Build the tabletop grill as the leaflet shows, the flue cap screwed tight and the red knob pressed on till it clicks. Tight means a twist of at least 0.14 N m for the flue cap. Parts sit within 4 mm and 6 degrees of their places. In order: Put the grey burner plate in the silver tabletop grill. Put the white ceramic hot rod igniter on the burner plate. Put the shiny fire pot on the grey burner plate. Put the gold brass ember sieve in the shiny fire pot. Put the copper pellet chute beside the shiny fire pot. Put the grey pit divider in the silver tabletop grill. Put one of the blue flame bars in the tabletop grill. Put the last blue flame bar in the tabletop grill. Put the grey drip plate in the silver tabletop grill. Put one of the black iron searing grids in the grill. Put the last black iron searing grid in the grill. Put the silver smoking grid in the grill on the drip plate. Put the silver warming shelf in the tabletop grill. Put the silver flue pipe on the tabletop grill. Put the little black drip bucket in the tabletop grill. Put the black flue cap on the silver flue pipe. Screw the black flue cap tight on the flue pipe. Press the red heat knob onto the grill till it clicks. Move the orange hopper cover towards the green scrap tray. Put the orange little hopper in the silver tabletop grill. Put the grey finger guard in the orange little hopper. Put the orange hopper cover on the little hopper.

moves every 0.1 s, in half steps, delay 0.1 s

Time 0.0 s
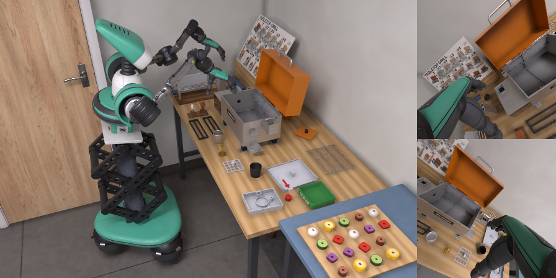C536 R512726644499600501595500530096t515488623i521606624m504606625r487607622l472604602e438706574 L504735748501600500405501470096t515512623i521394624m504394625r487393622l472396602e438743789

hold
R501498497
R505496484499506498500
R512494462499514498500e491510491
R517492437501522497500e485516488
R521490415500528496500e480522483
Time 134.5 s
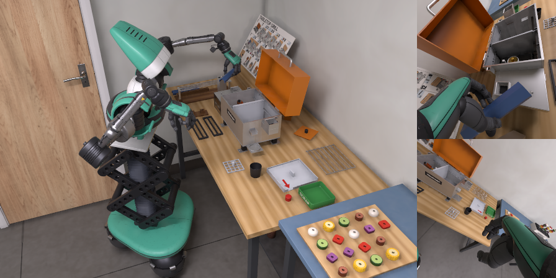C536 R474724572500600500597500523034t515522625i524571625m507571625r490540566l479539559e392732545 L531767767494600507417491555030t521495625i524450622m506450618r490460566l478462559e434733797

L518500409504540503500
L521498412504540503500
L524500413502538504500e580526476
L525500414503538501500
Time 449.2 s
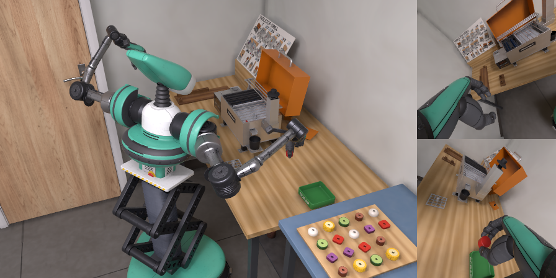C536 R581760575500600501518499598017t515532624i525565625m505564625r490543556l478541551e513737506 L411723712500600500418500443035t515478624i524428626m506428625r490459566l478461560e342739679

R449486583
R445496592
R444500595501498502500
R444500595e541490514
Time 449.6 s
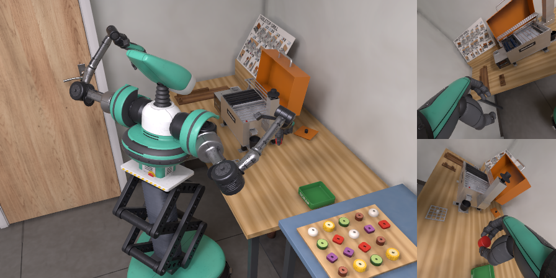C536 R571756592500600500518500598017t515532624i525565625m505564625r490543556l478541551e517734507 L411723712500600500418500443035t515478624i524428626m506428625r490459566l478461560e342739679

R444500595501500502500e551492520
R441500594t505533484i495480492m500481491
R441500594
R442498596503500501500
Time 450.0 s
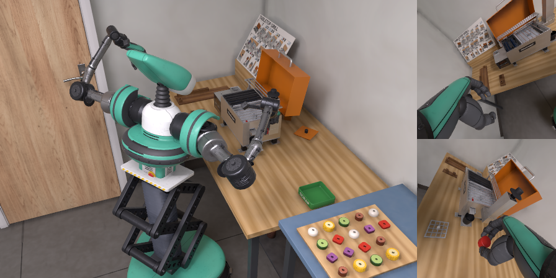C536 R558756611499600500518500598017t515532624i525565625m505564625r490543556l478541551e527732512 L411723712500600500418500443035t515478624i524428626m506428625r490459566l478461560e342740680

R442498596
R444500595
R444502595503500501500
R447500596t502534484m500482491
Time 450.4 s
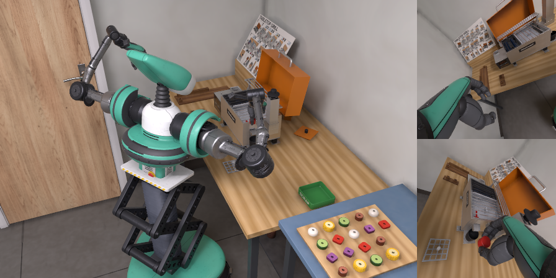C536 R544756634498600501517500598018t517532624i522566625m506563625r490543556l478541551e551732530 L411723712500600500418500443035t515478624i524428626m506428625r490459566l478461560e342740680

R450502599t501531486i499482493m500484492e590540636
R456504600t500524491i499486495m500488494e570538646
R461506602503500501500t501528489i498484495m499486494e548530642
R466510604t503531487i497483494m499484493e530526638
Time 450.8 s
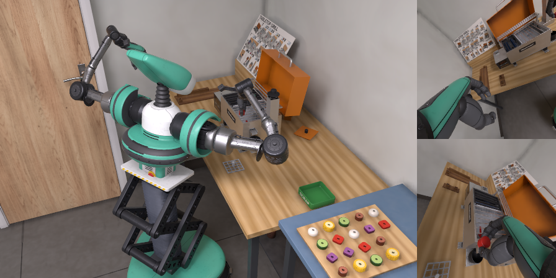C536 R534757654498600501517499598018t515531624i524565625m507564625r490543556l478541551e566740560 L411723712500600500418500443035t515478624i524428626m506428625r490459566l478461560e342739679

R473510607t504535484i497481493m498482491e516520629
R475512608e503516622
R478514609501500502500m499482491e493512612
R480514608e485508605
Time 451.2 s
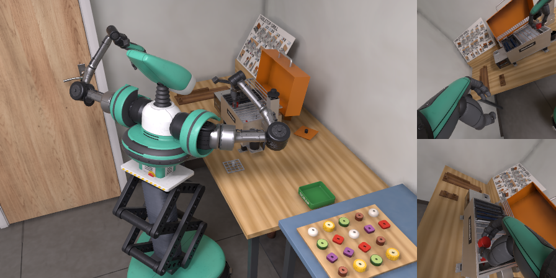C536 R528759676497600502517499598018t515531624i523565625m504563625r490543556l478541551e567743586 L411722712500600500418500443035t515478624i524428626m506428625r490459566l478461560e342739679

R482514607e481504596
R482514607
R483514609
R481514610504500500500
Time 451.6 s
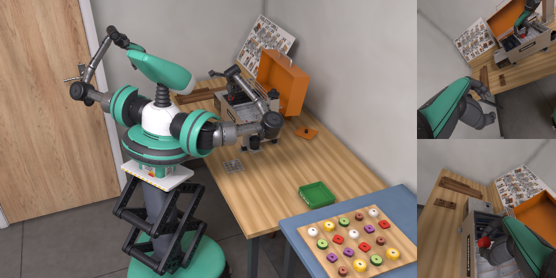C536 R523762699496600501517499598018t515531624i523565625m506563625r490543556l478541551e562744607 L411723712500600500418500443035t515478624i524428626m506428625r490459566l478461560e342739680

R480514608
R482514607503500501500
R483512609
R483514609
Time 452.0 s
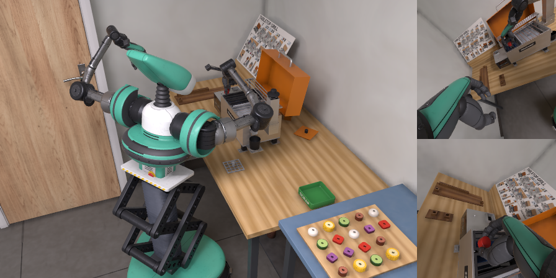C536 R519765719495600502517499598018t515531624i523565625m506563625r490543556l478541551e554744620 L411723712500600500418500443035t515478624i524428626m506428625r490459566l478461560e342739680

R483518601
R486524593
R489536578504500500500
R494546562
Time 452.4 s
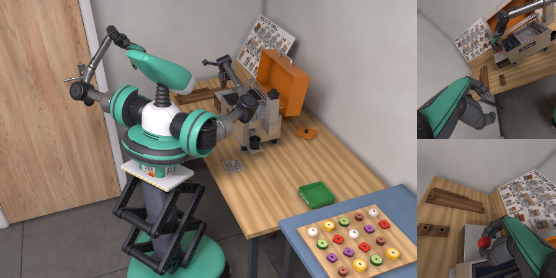C536 R514770742495600502517499598018t515531624i523565625m506563625r490543556l478541551e535742638 L411723713500600500418500443035t515478624i524428626m506428625r490459566l478461560e342739680

R500546538
R503538519e488508507
R505524504502502499500
Rt503528489i498484495m500486494
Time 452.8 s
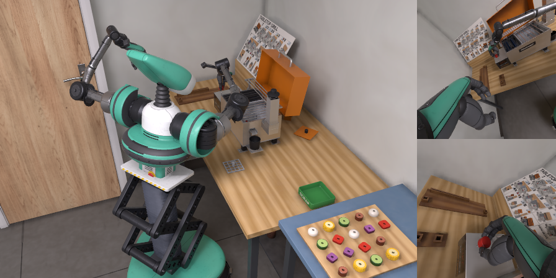C536 R512778749495600503517498598018t515531624i523565625m506563625r490543556l478541551e530743641 L411723713500600500418500443035t515478624i524428626m506428625r490459566l478461560e342739680

Rt502524491i498486495m500488494
hold
hold
hold
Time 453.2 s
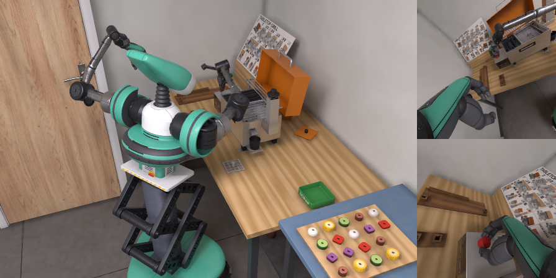C536 R513779749495600503518497598018t515531624i524564625m507564625r490543556l478541551e531744641 L411723712500600500418500443035t515478624i524428626m506428625r490459566l478461560e342739679

hold
R500506500500498500500
R499512498
R499516498500498500500
R499514498
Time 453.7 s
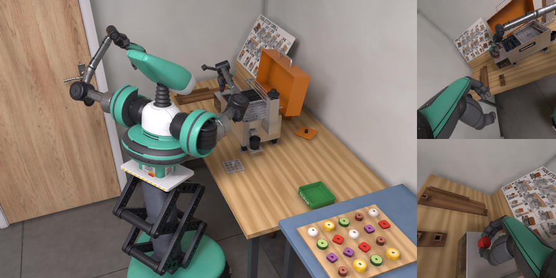C536 R513780749495600503517497598018t515531624i524564625m507563625r490543556l478541551e531744641 L411723712500600500418500443035t515478624i524428626m506428625r490459566l478461560e342739679

R500514500
R500514500
hold
hold
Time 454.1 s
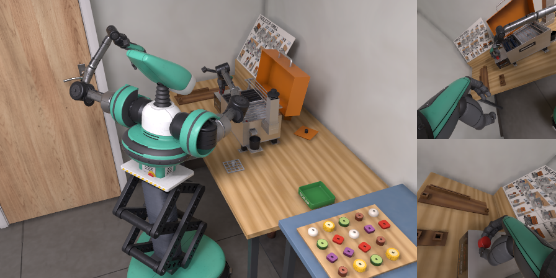C536 R513783749495600504517497599018t515531624i524564625m507564625r490543556l478541551e531746640 L411723712500600500418500443035t515478624i524428626m506428625r490459566l478461560e342739680

hold
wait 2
R500506500
R500512500
R500514500t504525491m499487495
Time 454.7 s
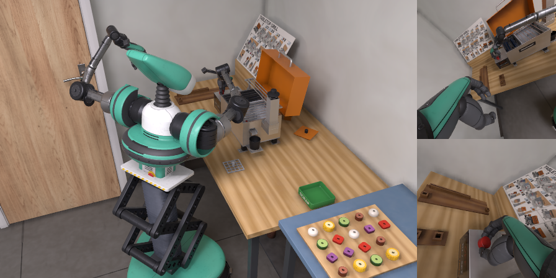C536 R513785749495600503517497599018t515531624i524564625m507564625r490543556l478541551e531746640 L411723712500600500418500443035t515478624i524428626m506428625r490459566l478461560e342739680

R502512499
Rt504527490i498486495
Rt504530488i497483494m499485493
Rt505533486i497481493m499483492
Rt505534484m499482491
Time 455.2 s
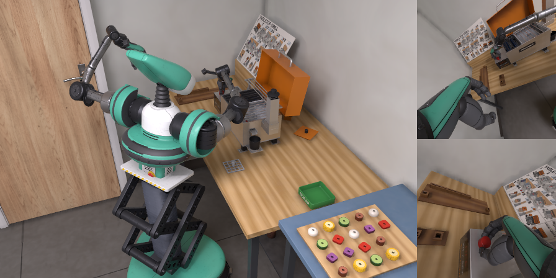C536 R512785749495600504516497599018t515531624i523565625m506564625r490543556l478541551e531747640 L411723712500600500418500443035t515478624i524428626m506428625r490459566l478461560e342739679

R502508499
R502502499
R502494499
R502492499500500500500
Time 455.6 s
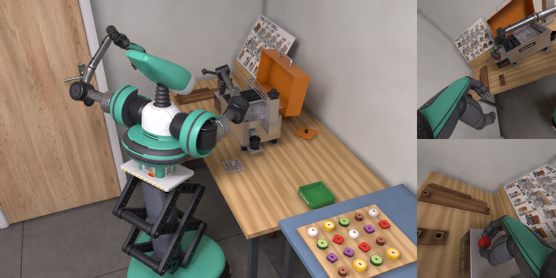C536 R512785749495600504516497599018t515532624i523565625m505563624r490543556l478541551e531747640 L411723712500600500418500443035t515478624i524428626m506428625r490459566l478461560e342740679

hold
hold
R502490499t504526490i498485495m500486494
R500484500500500500500t501509498i499495499m500495499
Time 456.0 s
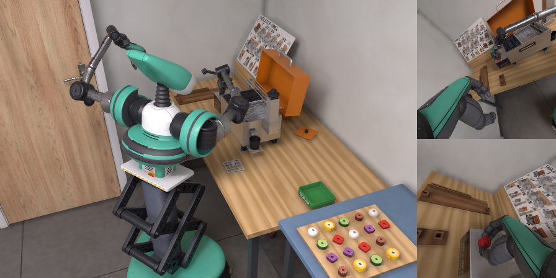C536 R512785749495600503516497599018t515531624i523565625m505563624r490543556l478541551e531747640 L411723713500600500418500443035t515478624i524428626m506428625r490459566l478461560e342739680

R500470500t500499500i500501500m500501500
R499460498t499499500i500501500
R499452498t500499500i500502500m500502500
R500444500t500499500i500502500m500502500
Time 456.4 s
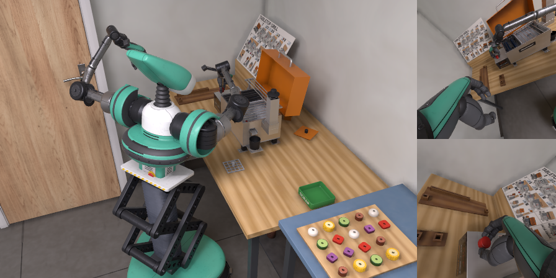C536 R513778749495600503516497599023t515528624i524567625m505565625r490543556l478541551e530744641 L411723712500600500418500443035t515478624i524428626m506428625r490459566l478461560e342739680

R500460500t500494500i500506500m500506500r500499501l500499501
Rt500490500i500508500m501509500r500499502l501497503
R499500498t500493500i500506500m501506500r500498506l501498505
Ri500501500r500499504
